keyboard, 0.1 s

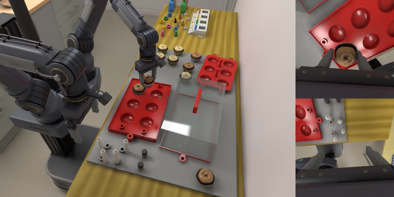R -187 536 405, 0 100 0, -26 0 -97, 110. L 3 677 772, 1 100 1, -79 1 -61, 59. Base. Camera 800, 0 72 69, 100 0 0

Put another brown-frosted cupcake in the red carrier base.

L> a16 f5 s17 x1
